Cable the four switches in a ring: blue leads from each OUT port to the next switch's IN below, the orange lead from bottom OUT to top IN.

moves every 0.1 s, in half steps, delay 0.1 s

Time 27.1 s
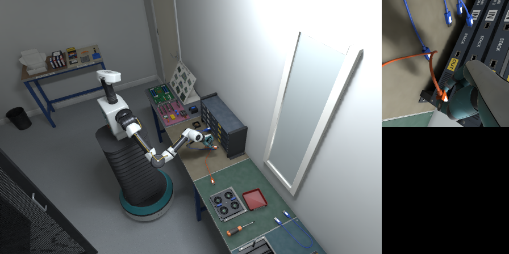C545 R519860556568569475504531595007t515532624i515562626m507545563r490543556l478542551e422835506

R460508582512446511500
R463524585525460517500
R472538580535478520500
R496552568534484516500
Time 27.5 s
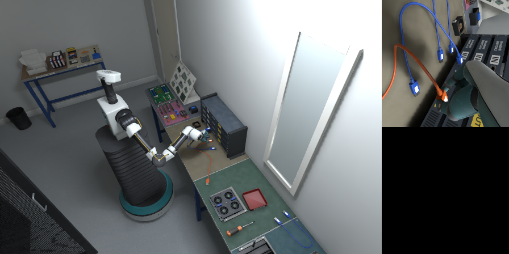C545 R512863572566575503472522593007t515532624i515562626m507545563r490543556l478542551e423836509

R522556551527484508500
R536538535516488503500t501513496i503486495
R535516523507492501500t501514496i503484495
R519502512501496498500i503486495
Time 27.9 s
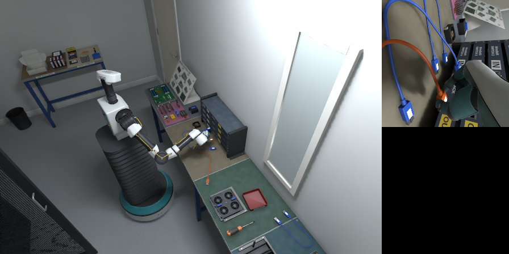C545 R516874584559577525460500592007t515531624i516562626m507545563r490543556l478542551e426842521

Rt500509497i501490497
hold
hold
Rt501510498r500500501
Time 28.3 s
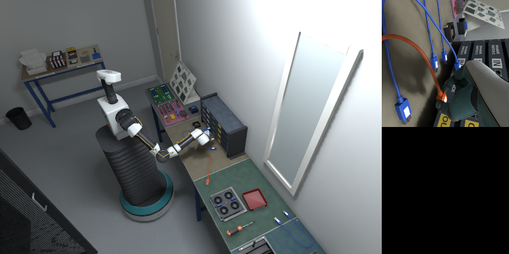C545 R518874585559577526459500591007t514531624i516562626m507545563r490543556l478542551e428843525

R499496502
R503496505504502495500
R508496509509502489500
R509496511511502488500
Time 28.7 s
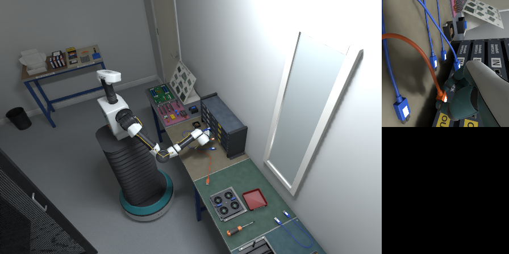C545 R519874586560575527460499592007t514531625i516562626m507545563r490543557l478542551e427843525

R512496511508502491500
R511496509
R511494509
R506496505
